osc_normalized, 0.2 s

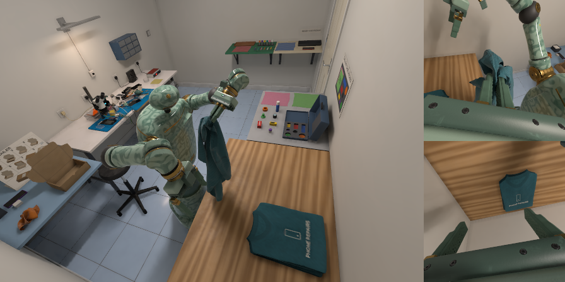R 492 -493 1316, 38 0 -93, -1 100 0, 110. L 435 -163 1394, -39 -77 -51, -89 45 0, 9. Base. Camera 742 -780 1884, -35 66 -67, 93 35 -14

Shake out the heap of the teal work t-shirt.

[0.000, 0.000, 0.000, 0.000, 0.000, 0.000, -1.00, 0.022, 0.058, -0.143, 0.047, -0.021, -0.020, 0.91, 0.000, 0.000, 0.000]
